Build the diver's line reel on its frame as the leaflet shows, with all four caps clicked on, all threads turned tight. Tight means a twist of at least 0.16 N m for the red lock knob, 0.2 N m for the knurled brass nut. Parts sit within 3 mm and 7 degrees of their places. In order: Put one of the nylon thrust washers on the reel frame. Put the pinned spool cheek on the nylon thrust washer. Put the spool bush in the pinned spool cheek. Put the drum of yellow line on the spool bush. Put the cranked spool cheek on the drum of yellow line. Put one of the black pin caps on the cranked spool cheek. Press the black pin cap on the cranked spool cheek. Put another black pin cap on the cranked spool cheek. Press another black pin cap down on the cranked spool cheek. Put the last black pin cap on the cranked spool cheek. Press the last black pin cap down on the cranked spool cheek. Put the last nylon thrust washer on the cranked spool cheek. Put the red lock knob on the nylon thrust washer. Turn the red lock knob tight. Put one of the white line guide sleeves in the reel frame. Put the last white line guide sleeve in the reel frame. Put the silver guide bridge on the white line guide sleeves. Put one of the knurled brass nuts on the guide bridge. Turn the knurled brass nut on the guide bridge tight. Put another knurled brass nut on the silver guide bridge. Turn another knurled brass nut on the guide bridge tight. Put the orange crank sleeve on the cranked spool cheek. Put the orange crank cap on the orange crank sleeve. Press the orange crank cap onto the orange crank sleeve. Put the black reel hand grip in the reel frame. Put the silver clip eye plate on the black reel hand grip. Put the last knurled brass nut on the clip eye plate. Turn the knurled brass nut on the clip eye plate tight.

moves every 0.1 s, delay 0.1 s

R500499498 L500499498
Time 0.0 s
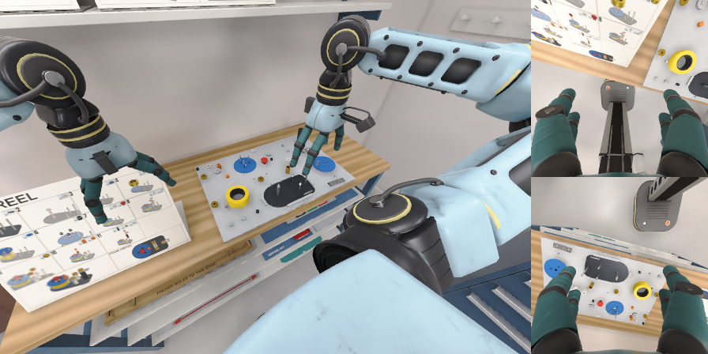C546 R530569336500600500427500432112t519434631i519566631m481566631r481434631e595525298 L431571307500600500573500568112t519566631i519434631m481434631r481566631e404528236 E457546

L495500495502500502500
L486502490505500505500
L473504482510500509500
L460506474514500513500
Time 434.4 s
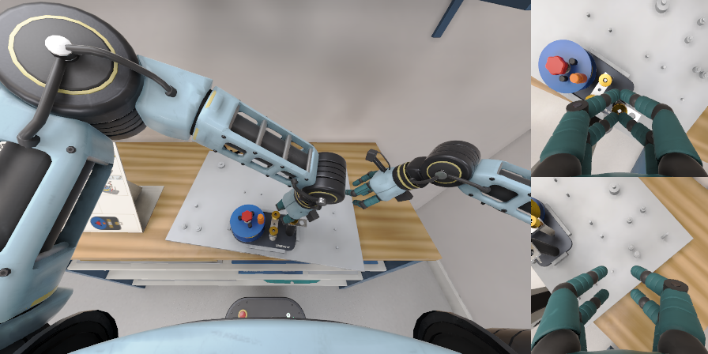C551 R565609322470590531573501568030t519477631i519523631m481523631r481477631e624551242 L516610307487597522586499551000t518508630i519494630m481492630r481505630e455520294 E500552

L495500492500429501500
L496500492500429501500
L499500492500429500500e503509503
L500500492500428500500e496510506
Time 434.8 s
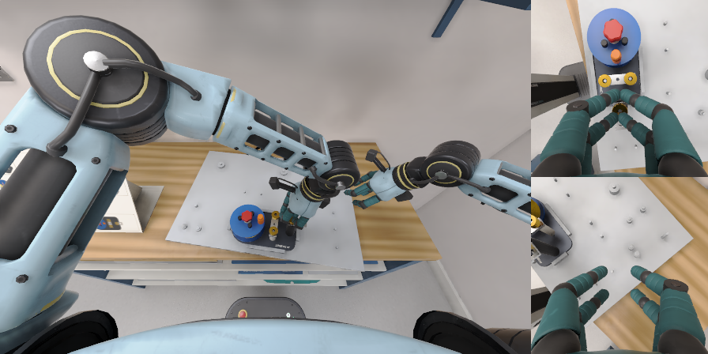C551 R565609322470590531573501568030t519477631i519523631m481523631r481477631e624551242 L514610304474597501504500600000t518508630i519494630m481492630r481505630e460522294 E500552

L501502493499428500500
L502503494499437500500r500497499
L500506497500478500500
L498506501500525500500
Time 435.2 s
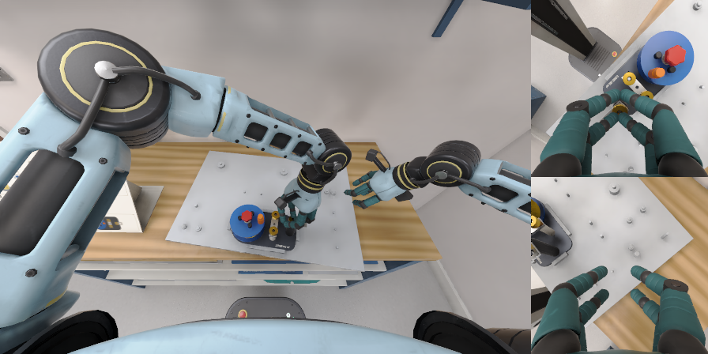C551 R565608322470590531573501568030t519477631i519523631m481523631r481477631e624551242 L515610301480596482434500575000t518508630i519494630m481492630r481505630e458524295 E500552

L497505504500558500500
L497504505500570500500
L499504506500573500500
L500504506500573500500
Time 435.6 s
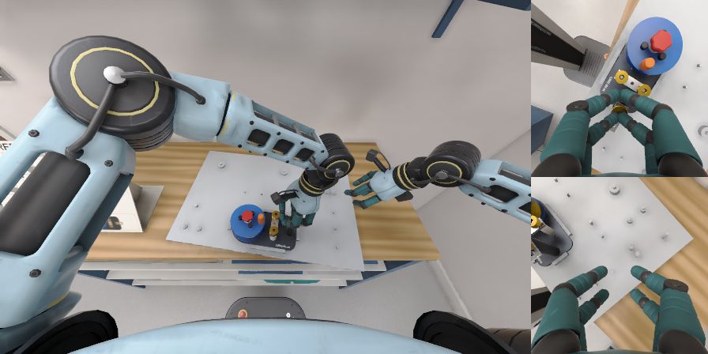C551 R565608322470590532573500568030t519477631i519523631m481523631r481477631e625552242 L514611303475597493474500597000t518508630i519494630m481492629r481505630e460525296 E500552

L502503505501573500500
L503503505501573500500
L505503504501574501500
L506503502501574501500i500504499e484496503
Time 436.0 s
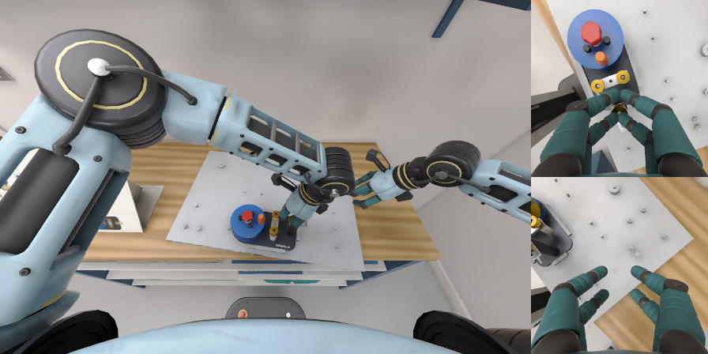C551 R565608322470590531573501568030t519477631i519523631m481523631r481477631e625551242 L515612306480597515559499581000t518508630i519494630m481492629r481505629e458524296 E500552

L506503501501573501500e481498504
L506504499501573501500e477500505
L506504498501573500500e473505507
L505504497501574500500
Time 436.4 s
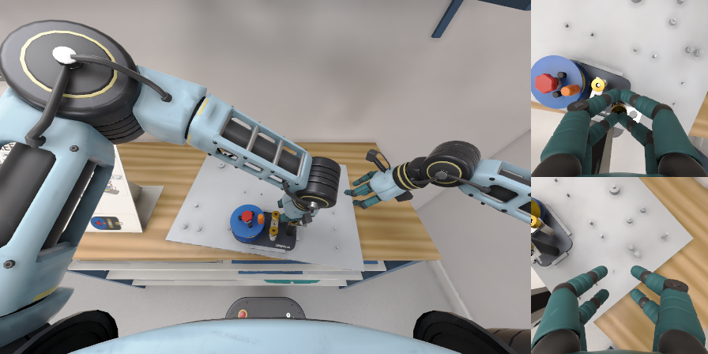C551 R565609322470590531573501568030t519477631i519523631m481523631r481477631e624551242 L518612308502596526600499494000t518508630i519495631m481492629r481505629e448523298 E500552

L505504495501574500500
L504504494501573500500
L503504493501573500500m500502500r500498500
L502504493500573499500i500503498
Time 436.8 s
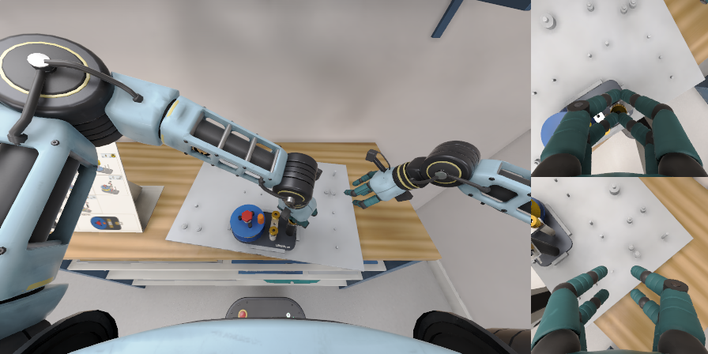C551 R565609322470590531573501568030t519477631i519523631m481523631r481477631e624552242 L520612306520596517567500426000t518508630i519495631m481492629r481505629e440526300 E500552

L500504492500573499500
L499504492500573499500
L497504493501573499500
L497504493500570499500
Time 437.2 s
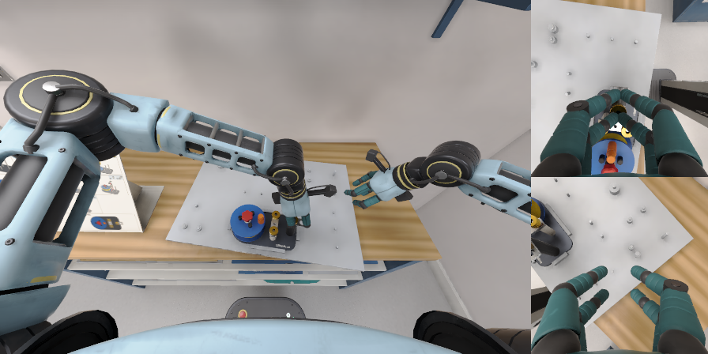C551 R565609322470590531573501568030t519477631i519523631m481523631r481477631e625551242 L521612303525597493474500403000t518508630i519494630m481492629r481504629e434538303 E500552

L497504495500549499500m500501500
L498504497499525499500r500498500
hold
L499504500500503499500
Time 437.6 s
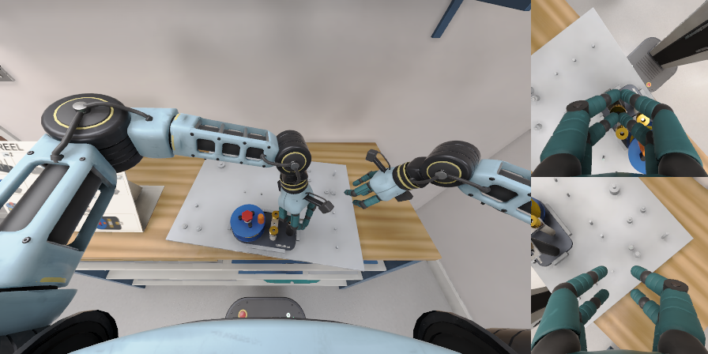C551 R565609322470590532573500568030t519477631i519523631m481523631r481477631e625552242 L520612301519596481429500429000t518508630i519494630m481492630r481505630e435542304 E500552

hold
hold
L499496500500499499500e498494499
L498489500501496500500i500503499r500499500
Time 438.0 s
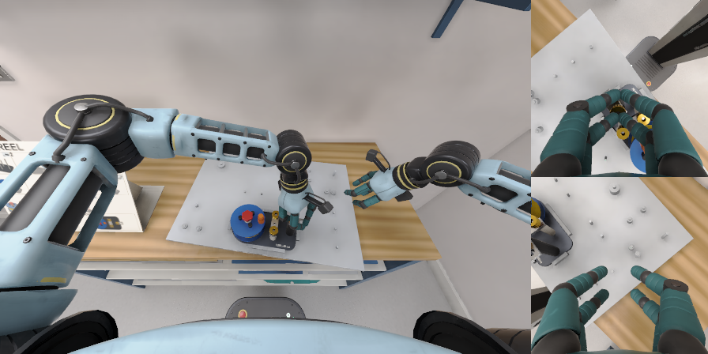C551 R565609322470590531573501568030t519477631i519523631m481523631r481477631e625552242 L520612301518596481428500431000t518508630i519494630m481492630r481505630e435542304 E500552

L496487500503486503500t500502500i500498500m500497500r500504500
L493489498505474506500t500511501i500488501m500489501r500513501
L491494497506463510500t500516501i500482501m500484501r500519501
L490497498506457512500t500514501
